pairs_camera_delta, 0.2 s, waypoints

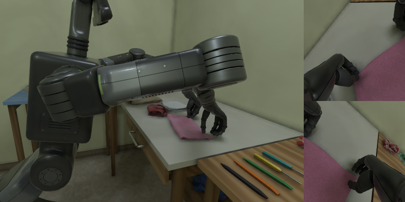R 245 128 741, -20 96 21, 94 12 32, 31, tips 15 24 124, 21 70 125, 4 70 125, -12 70 122, -28 72 109. L 212 85 942, -26 94 23, -96 -22 -16, 0, tips 15 -38 125, 21 -52 126, 4 -52 126, -12 -47 121, -28 -49 109. Base. Camera 1139, 4 -96 -26

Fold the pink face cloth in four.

R: position x=+0 y=+4 z=+1 rotation rx=+0.6 ry=+0.4 rz=-1.3 grip=-5 thumb thumb_x=+0 thumb_y=+2 thumb_z=+0 index index_x=+0 index_y=-1 index_z=+0 middle middle_x=+0 middle_y=-2 middle_z=+0 ring ring_x=+0 ring_y=-2 ring_z=+0 little little_x=+1 little_y=-2 little_z=+0 | L: position x=-2 y=+2 z=+0 rotation rx=+0.1 ry=+0.0 rz=+0.2 thumb thumb_x=+4 thumb_y=-34 thumb_z=-17 index index_x=-2 index_y=+19 index_z=-9 middle middle_x=+0 middle_y=+10 middle_z=-5 ring ring_x=+0 ring_y=-1 ring_z=+0 little little_x=+0 little_y=-1 little_z=+0 | base forward=+0 left=+0 turn_left=+0.0
